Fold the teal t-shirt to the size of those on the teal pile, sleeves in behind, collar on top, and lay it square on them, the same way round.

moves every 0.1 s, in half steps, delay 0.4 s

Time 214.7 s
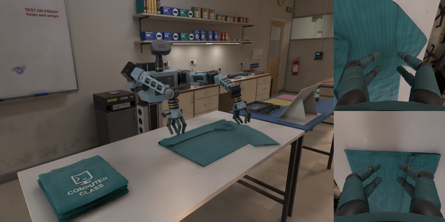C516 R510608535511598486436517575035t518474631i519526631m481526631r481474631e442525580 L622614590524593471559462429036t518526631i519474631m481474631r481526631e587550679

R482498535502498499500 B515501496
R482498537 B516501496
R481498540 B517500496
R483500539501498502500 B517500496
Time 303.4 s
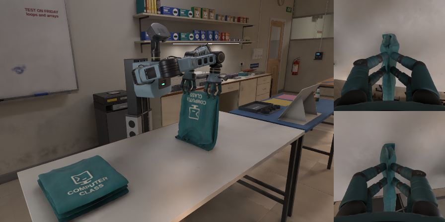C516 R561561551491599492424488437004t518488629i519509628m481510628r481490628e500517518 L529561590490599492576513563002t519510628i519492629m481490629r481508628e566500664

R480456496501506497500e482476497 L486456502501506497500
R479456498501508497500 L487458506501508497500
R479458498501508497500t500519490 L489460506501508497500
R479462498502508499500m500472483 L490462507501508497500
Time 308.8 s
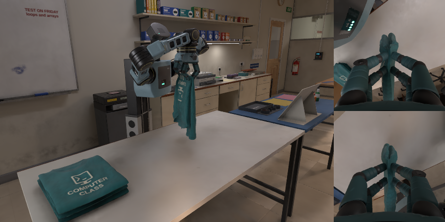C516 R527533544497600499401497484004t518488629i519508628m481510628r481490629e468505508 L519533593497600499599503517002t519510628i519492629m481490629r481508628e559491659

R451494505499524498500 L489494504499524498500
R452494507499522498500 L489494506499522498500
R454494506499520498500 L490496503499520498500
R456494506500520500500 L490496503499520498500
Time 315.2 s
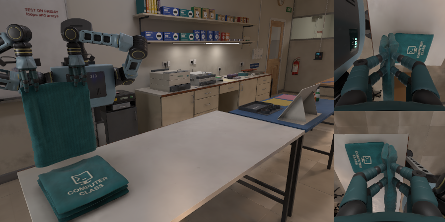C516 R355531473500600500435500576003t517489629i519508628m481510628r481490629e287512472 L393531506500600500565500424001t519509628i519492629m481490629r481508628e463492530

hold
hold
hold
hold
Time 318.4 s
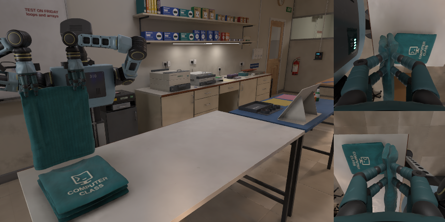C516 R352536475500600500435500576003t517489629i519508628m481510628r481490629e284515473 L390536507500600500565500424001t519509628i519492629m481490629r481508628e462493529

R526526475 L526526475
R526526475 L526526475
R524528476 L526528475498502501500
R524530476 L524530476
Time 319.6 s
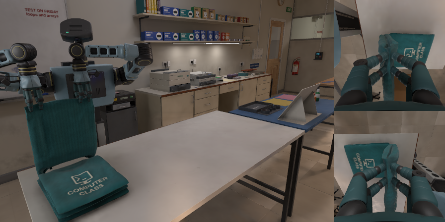C516 R362550463500600501435499576003t517489629i519508628m481510628r481490629e289516468 L400550496500600500565500424001t519509628i519492629m481490629r481508628e469501528

R529540472497502499500 L529540472497500499500
R528540470 L529542472
R528540470 L528542470
R528542470 L530542469
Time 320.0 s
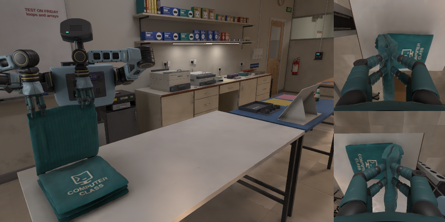C516 R366556458500600500435500576003t517489629i519508628m481510628r481490629e292516466 L404556491500600500565500424001t519509628i519492629m481490629r481508628e471505527

R528542470497500499500 L530542469
R528542470 L530542469
R528540470 L530542469
R530540469 L530542469497500499500
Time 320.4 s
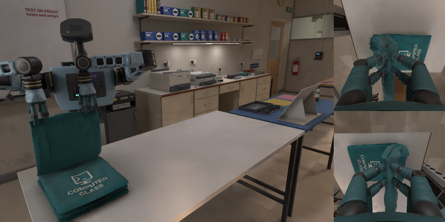C516 R370561454500600500435500576003t517489629i519508628m481510628r481490629e295516464 L408562487500600500565500424001t519509628i519492629m481490629r481508628e473508527

R530540469 L530540469
R530540469 L530540469
R530540469 L530540469
R528540470497500497500 L528540470497500499500
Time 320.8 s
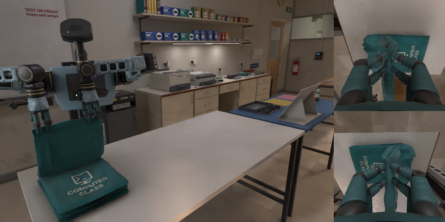C516 R374568449500600500435500576003t518489629i519508628m481510628r481490629e299517461 L413568481500600500565500424001t519509628i519492629m481490629r481508628e474512526

R528540470 L529540472
R526538471 L527538473
R519526481 L521528481
R512514490
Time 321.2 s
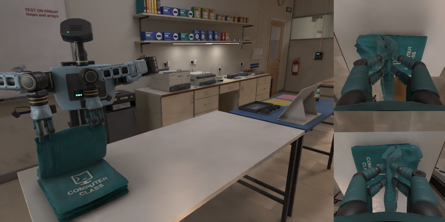C516 R379575443500600499435501576003t517489629i519508628m481510628r481490629e304518458 L417575476501600499565499424001t519509628i519492629m481490629r481508628e475515526

hold
hold
hold
hold
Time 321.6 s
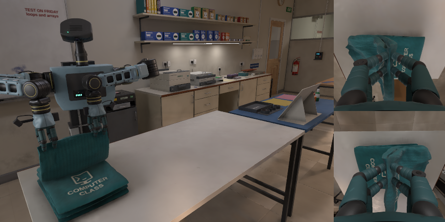C516 R384582438501600499435502576003t517489629i519508628m481510628r481490629e309520456 L422582470501600499565498424001t519509628i519492629m481490629r481508628e475519525

hold
hold
hold
hold
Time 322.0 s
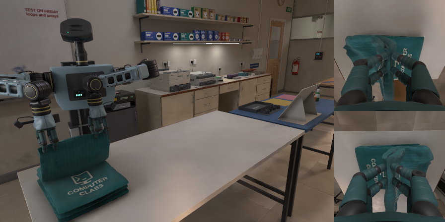C516 R384582437502600498435502576003t518489629i519508628m481510628r481490629e309520456 L422583470501600498565498424001t519509628i519492629m481490629r481508628e475519525

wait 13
R508512493498502501500 L508510493499502498500
R516524484e527498492 L516522484
R524534476 L524534476
R526538471 L527538473497500499500
R528538470 L529538472
R528536470497502497500 L527536473
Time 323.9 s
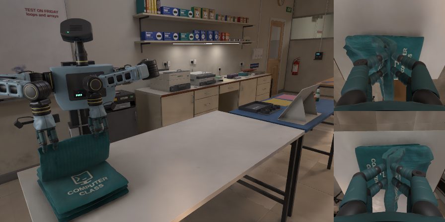C516 R384583437502600498435502576003t518489629i519508628m481510628r481490629e309520456 L423583469501600498565498424001t519509628i519492629m481490629r481508628e475519525

R527536473 L527536473
R527534473 L527536473497502499500
R525534473497500499500 L527536473
R525534473 L527534473497500499500
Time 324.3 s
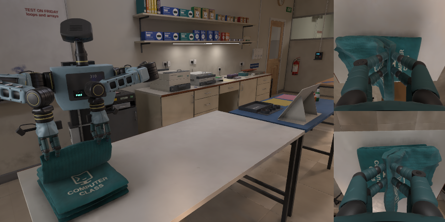C516 R388588433501600498435502576003t518489629i519508628m481510628r481490629e315520454 L426588465502600498565497424001t519509628i519492629m481490629r481508628e475522524

R525534473497500499500 L527532473497500499500
R525532473 L525532473
R525532473 L523532474497500499500
R524530476497500499500 L524530476
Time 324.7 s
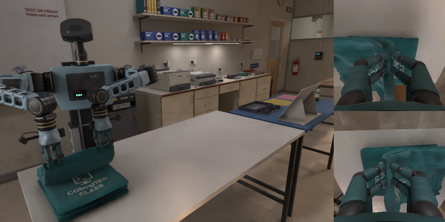C516 R392594427502600497436504577003t517489629i519508628m481510628r481490629e320523452 L430594460502600497564497424001t519509628i519492629m481490629r481508628e474526523

R524530476 L524530476497500499500
R524528476497500497500 L524528478
R522526476 L522528478
R522524476 L522526478497500497500
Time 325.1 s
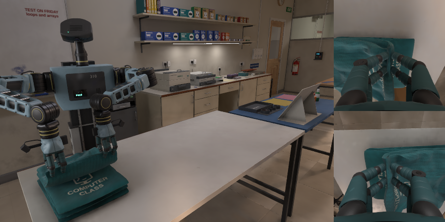C516 R396600423502600497436504576003t518488629i519508628m481510628r481490629e325525451 L434600455503600497565496424001t519509628i519492629m481490629r481508628e472529521

R522524478 L522524478
R521524479497502499500 L522524478
R521522479 L521524479497500499500
R519522479495502497500 L521522479
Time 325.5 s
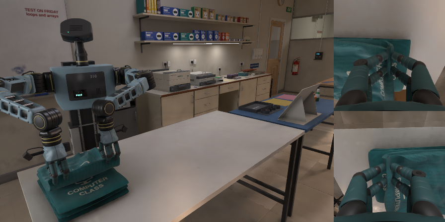C516 R400605419503600496435505576003t518488629i519508628m481510628r481490629e330528450 L438605451503600496565495424001t519509628i519492629m481490629r481508628e470532520

R519520481 L519520481496500499500
R517520482 L518518484497502497500
R516518484497500499500 L518518484
R516516484497500499500 L516516484
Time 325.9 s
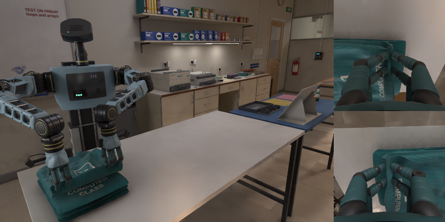C516 R403609415504600496436506576003t518488629i519508628m481510628r481490629e335531450 L441609447504600496565494424001t519509628i519492629m481490629r481508628e468535519

R514516485 L514516485497500499500
R512514486497500499500 L513514488
R510508491 L510510493
L506504498497500499500
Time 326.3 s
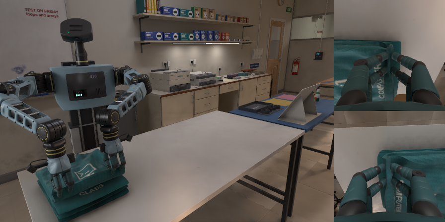C516 R406612411505600494436507576003t518488629i519508628m481510628r481490629e340534451 L444612444505600495564492424001t519509628i519492629m481490629r481508628e465537518

R503500501497502499500
hold
hold
hold
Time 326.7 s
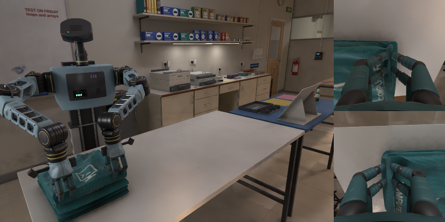C516 R408615409505600494436508576003t518488629i519508628m481510628r481490629e343536451 L446614442506600494564492424001t519509628i519492628m481490629r481508628e463539517

R501498502500500500500 L501500502
hold
hold
hold
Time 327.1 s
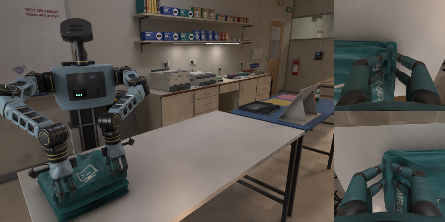C516 R408615408506600493436509576003t518488629i519508628m481509628r481490629e343536451 L447615441506600493565491424001t519509628i519492628m481490629r481508628e463539517

hold
L501498504
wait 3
R499502503 L501502504
R499506503 L499506504
R499508504499500498500 L499510504
R499508504 L499510503497502499500
R499506504497500499500 L501508502
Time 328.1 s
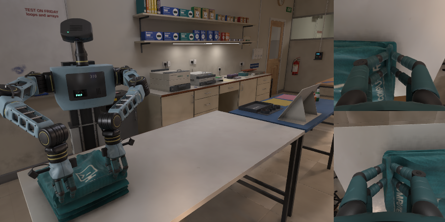C516 R408615408506600493436509576003t518488629i519508628m481509628r481490629e343536451 L447615441506600493565491424001t519509628i519492628m481490629r481508628e463540517

R499506503497500499500 L501506502m500528482r500472482
R499504503497500499500 L501504504497500499500t499484492i500527483r500473483
R501502502497500497500t501517492i500477487m500475486r500525485 Lt499487494i500524486m500525485r500476486
Rt501513494i500482491m500481490r500520489 L501502504497500497500t499491497i500517491m500518491r500482491
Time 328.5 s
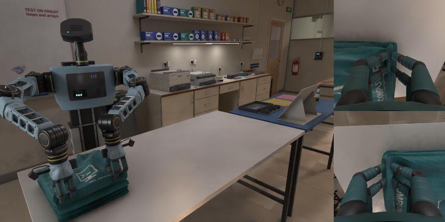C516 R408616409506600493436509576003t518488629i519508628m481509628r481490629e343537451 L447616441506600493564490424001t519509628i519492628m481490629r481508628e462540517

R501500502497500497500t501511495i500485493m500484492r500517491 L501500502497500497500t500493498i500514493m500515493r500485493
Rt501508497i500490496m500489495r500512494 L501500502495500497500t500496499i500509496m500510495r500490496
R502500499497500497500t501498501i500503501m500501501r500499500 L503500501495500497500t500504501i500497500m500498499r500503500
R502498499494500495500t501492502i500511503m500510503r500491502 L503500501495500497500t500509502i500489502m500490501r500511502
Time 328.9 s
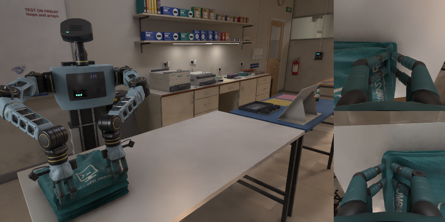C516 R408617409507599492436511576003t518488629i519508628m481509628r481490629e343537451 L447617441507599492564489424002t519510628i519492629m481490629r481508629e463541517

R504498499494500495500t500490502i500514503m500512503r500489502 L504498499494500495500t500510502i500487502m500490502r500512502
R504496499492500494500t500489501i500515502m500514502r500488501 L504498499494500494500t500511502i500484502m500487502r500514502
R504494499492500494500t500494500i500509501r500493500 L504496499492500494500t500507501m500492501r500509501
R505494496492500494500t500496500i500506500r500495500 L505494496492500494500t500505500m500494500r500506500
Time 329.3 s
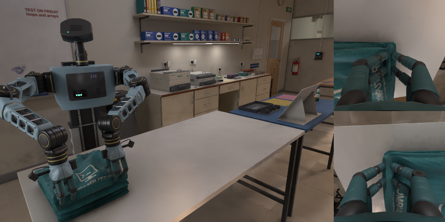C516 R409617408509599490436513575007t518487630i519510629m481511629r481487630e342537451 L447617441509599490564486424006t519513629i519490629m481488629r481511629e463540517

R505492496492500494500t500496500i500505500m500505500r500495500 L507492496492500494500t500505500i500495500m500495500r500505500
R509492495494500494500 L506492494492500494500i500496500m500496500
R506492494494500494500 L508492493494500494500i500498500
R505494496 L505494496494500495500
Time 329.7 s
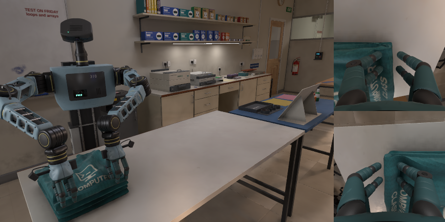C516 R409617407511598486436518575032t519476631i519524631m481524631r481476631e340536451 L448617440512598486564482425032t519524631i519476631m481477631r481524631e464540517

R504496499497500497500
hold
L501498504
hold
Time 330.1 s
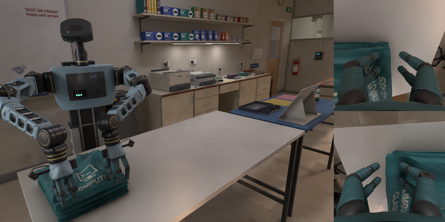C516 R410616406515597483437522574039t518472631i519528631m481528631r481472631e339536451 L449616439515597483563477426040t519528631i519472631m481473631r481528631e465539517

hold
hold
R499488503t500497500i500503500m500502500r500498500 L501490502t500502500i500497500m500497500r500502500
R499480503t500495500i500505500m500505500r500495500 L501480504t500505500i500495500m500495500r500505500
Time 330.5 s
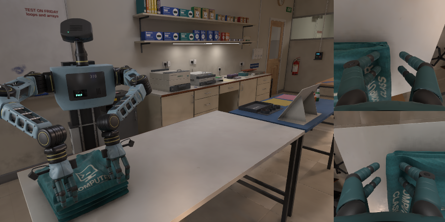C516 R411616406516597482437524574040t518472631i519528631m481528631r481472631e339536451 L449616438515597481563476426040t519528631i519472631m481472631r481528631e465538517

R499470504501500502500 L499470504503500501500
R497464505t500495500i500505500m500505500r500494500 L500464506t500505500i500495500m500495500r500505500
R495458506i500504500m500504500 L498460507i500496500m500496500r500504500
R494456506503500501500t500495500i500505500m500505500r500495500 L499456509503500503500t500505500i500495500m500495500r500505500
R494454508503500503500 L497454509m500496500
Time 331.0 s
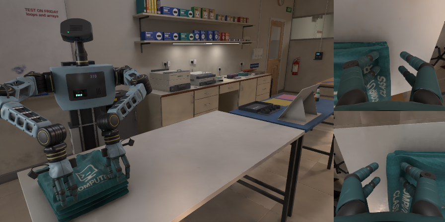C516 R411614406516597482437524574045t519469631i519531631m481530631r481470631e339535451 L449614438515597481563476426046t519531631i519469631m481469631r481530631e465538518

R492452509t500495500i500505500m500505500r500495500 L497452511505498503500t500505500i500495500m500495500r500505500
R489450512504500505500e496470501 L494450514505500503500m500496500r500504500
R486450515t500495500i500505500m500505500r500495500e490470501 L492450519506500505500t500504500i500495500m500495500r500506500
R481450519506500505500t500497500i500504500 L487450525506500505500i500496500m500496500r500504500
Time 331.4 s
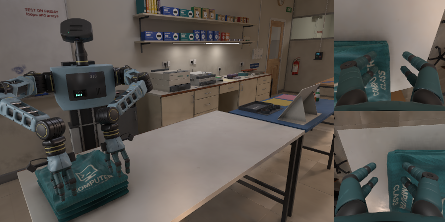C516 R410608406515597483437523574055t519464631i519535631m481535631r481464631e337533451 L449608439514597483563478426055t519536631i519465631m481465631r481535631e466535518

R476450524506500505500t500496500i500505500m500505500r500495500 L483450533506500505500t500505500i500494500m500495500r500505500
R471450528506500506500t500497500i500504500m500504500 L480450538506500505500i500496500
R464450532506500506500t500495500i500505500m500506500r500495500 L477452541506500505500t500505500i500495500m500495500r500505500e517468514
R461452536506500506500i500504500m500504500r500496500 L475452546506500506500
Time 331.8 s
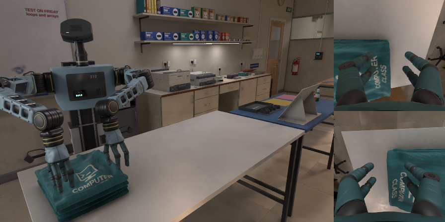C516 R408601408513598484436520574065t518459631i519540631m481540631r481460631e335528451 L448601441513598485563481425065t519541631i519460631m481460631r481540631e468531519

R458452539506500505500t500495500i500505500m500505500r500495500 L471454549506500506500t500504500i500495500m500495500r500505500
R456454539508500506500i500504500r500496500 L470454551506500506500m500496500
R456454541508500506500t500496500i500505500m500505500r500495500 L468454552508500506500t500505500i500495500m500495500r500505500
R458456541506500506500t500497500i500504500r500496500 L470456551i500496500m500496500
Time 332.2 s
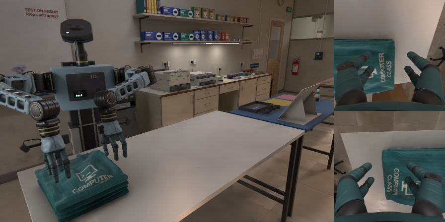C516 R404593412510599487436516575074t518454631i519545631m481545631r481455631e331524451 L445593446510599488564484425075t519546631i519455631m481455631r481545631e471527521

R458458541506500506500t500495500i500505500m500505500r500495500 L470458551508500506500t500505500i500495500m500495500r500505500
R460460538506500506500r500496500 L471460549i500496500m500496500
R462462537506500506500t500495500i500505500m500505500r500495500 L471460547506500506500t500504500i500495500m500495500r500505500
R463462535506500505500 L472464545506500505500m500496500
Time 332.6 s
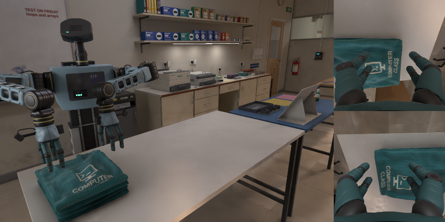C516 R398587417508599490436512575082t518450631i519549631m481549631r481451631e323520452 L440587453508599490564488424082t519549631i519451631m481451631r481549631e474522524

R463464535506500505500t500496500i500505500m500505500r500495500 L474464544506500505500t500505500i500495500m500495500r500506500
R463466535506500505500 L474468544506500505500
R465470534506500505500t500496500i500505500m500505500r500495500 L475470541506500505500t500505500i500495500m500495500r500505500
R469472533506500505500 L477472539506500505500
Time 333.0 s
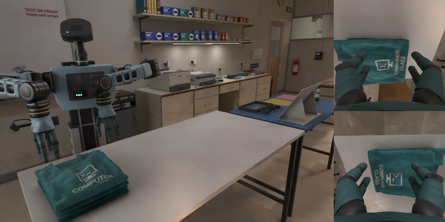C516 R391581423505600493435508576092t518445631i519554631m481553632r481446631e317518454 L436581460505600494565492424092t519554632i519446631m481446631r481553632e477518526

R470474531t500495500i500505500m500505500r500495500 L478474536506500505500t500504500i500495500m500495500r500504500
R472478530504500505500 L480478536
R473480527t500496500i500505500m500505500r500495500 L481480533505500503500t500504500i500495500m500495500r500505500
R478482524503500503500t500497500 L482482531m500497500
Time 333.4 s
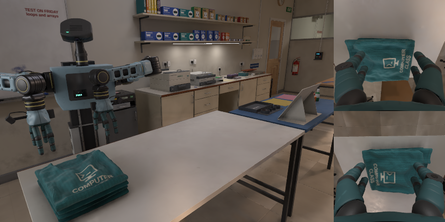C516 R385575428503600496435505576103t518440631i519560631m481559632r481440631e311517455 L431575467503600497565496424104t519560631i519440631m481440631r481560631e478516528

R481484521503500503500 L485484526
R488490514 L491490518503500501500
hold
hold
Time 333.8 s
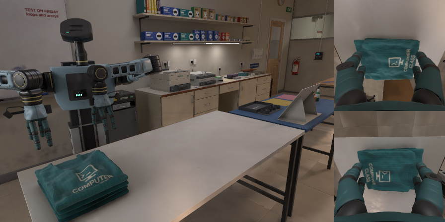C516 R381572432501600498435502576112t518436631i519564631m481564631r481436631e307516457 L428572472501600499565498424112t519564631i519436631m481436631r481564631e479514529

hold
hold
hold
hold
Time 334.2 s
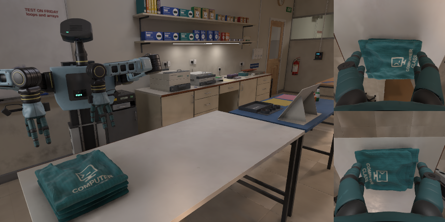C516 R378570434500600499435501576112t518434631i519566631m481566631r481434631e305516458 L426570475500600500565500424112t519566631i519434631m481434631r481566631e479513530

hold
hold
hold
hold
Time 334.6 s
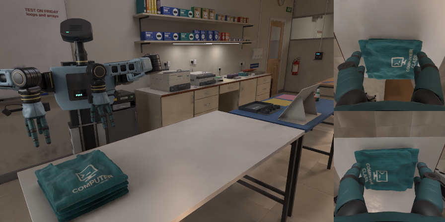C516 R378570434500600499435500576112t518434631i519566631m481566631r481434631e305516458 L426570475500600500565500424112t519566631i519434631m481434631r481566631e479513530

hold
hold
hold
hold
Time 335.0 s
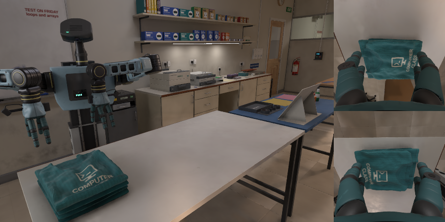C516 R378570434500600499435500576112t518434631i519566631m481566631r481434631e305516458 L426570475500600500565500424112t519566631i519434631m481434631r481566631e479513530

done
